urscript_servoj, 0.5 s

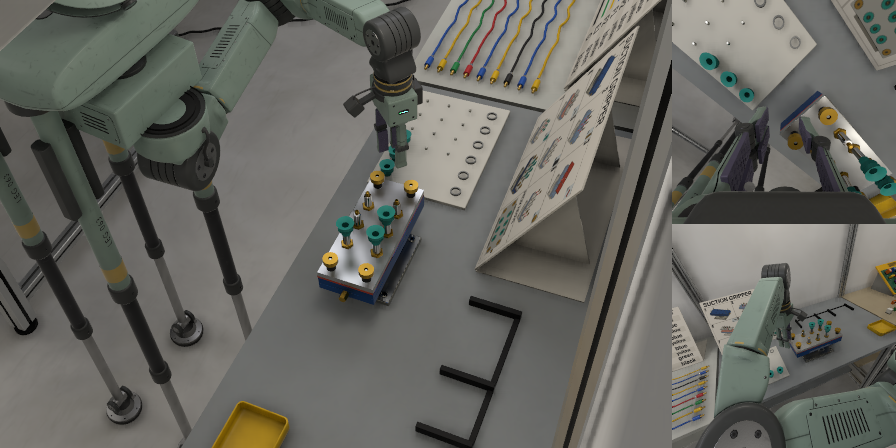R joints -98 106 65 118 63 102 101, 538 212 988, 0 -1 -100, 79 -62 1, 39. Torso joints 604. Base. Camera 1073 -720 2029, -39 53 -75, 85 52 -8
servoj([-1.7024, 1.8567, 1.1421, 2.0543, 1.1018, 1.7885, 1.7672])
rq_move(172)
set_torso([0.604])
set_base([0.000, 0.000, 0.0000])

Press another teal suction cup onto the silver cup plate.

servoj([-1.9180, 1.7991, 1.2781, 2.0147, 1.2321, 1.7262, 2.0777])
set_torso([0.606])
